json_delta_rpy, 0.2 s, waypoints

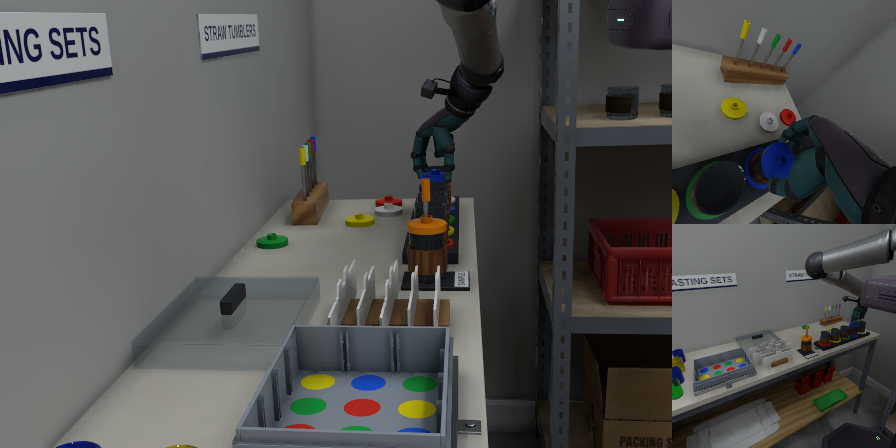R 431 -243 94, 1 3 -100, 69 -73 -2, 49, tips 14 12 124, 24 76 125, 6 76 125, -11 43 56, -22 42 51. Base. Camera 374 1251 385, 16 -95 -25, -99 -16 -5

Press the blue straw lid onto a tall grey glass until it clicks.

{"arm": {"position": {"x": -0.6, "y": 1.4, "z": -8.0}, "rotation": {"roll": 0.2, "pitch": 0.2, "yaw": 0.2}, "grip": 0.36, "thumb": {"thumb_x": 4.9, "thumb_y": 42.6, "thumb_z": -12.4}, "index": {"index_x": -2.3, "index_y": -22.3, "index_z": -5.0}, "middle": {"middle_x": -0.2, "middle_y": -19.2, "middle_z": -5.9}, "ring": {"ring_x": -0.2, "ring_y": 0.2, "ring_z": -0.1}, "little": {"little_x": 0.3, "little_y": 0.0, "little_z": -0.2}}, "base": {"forward": 0.0, "left": 0.1, "turn_left": 0.0}}
